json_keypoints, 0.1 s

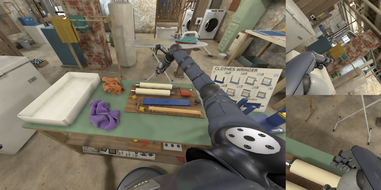R 653 -414 168, -2 46 -89, 82 -50 -28, 42, tips 16 23 124, 21 78 125, 4 83 125, -12 85 122, -28 87 109. L 414 340 291, 67 -72 17, -73 -68 -3, 96, tips 15 12 123, 21 -106 124, 4 -106 125, -13 -107 122, -28 -104 102. Base. Head -26 46. Camera 123 -35 583, 63 -30 -72, -43 -90 0
{"right": {"points": [656.0, -468.7, 274.4, 627.5, -398.3, 176.4, 678.6, -429.6, 158.9], "thumb": [15.6, 23.4, 123.6], "index": [21.1, 78.4, 125.4], "middle": [4.3, 83.3, 125.0], "ring": [-12.3, 85.3, 121.5], "little": [-27.5, 87.4, 109.4]}, "left": {"points": [333.8, 427.1, 269.9, 371.8, 300.8, 288.8, 456.4, 380.0, 292.5], "thumb": [15.0, 12.0, 123.1], "index": [21.1, -105.6, 124.2], "middle": [4.0, -106.2, 125.3], "ring": [-12.5, -106.9, 121.5], "little": [-28.1, -104.4, 102.2]}, "base": [0.0, 0.0, 0.000], "head": [-0.450, 0.798]}

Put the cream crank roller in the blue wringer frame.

{"right": {"points": [655.1, -479.4, 226.3, 619.3, -404.4, 130.7, 685.6, -445.2, 108.2], "thumb": [15.2, 8.4, 124.3], "index": [21.1, 84.6, 125.7], "middle": [4.3, 84.6, 125.3], "ring": [-12.4, 85.0, 121.5], "little": [-27.5, 87.3, 109.4]}, "left": {"points": [333.7, 427.2, 269.8, 371.7, 300.9, 288.8, 456.3, 380.1, 292.4]}, "base": [0.0, 0.0, 0.001]}
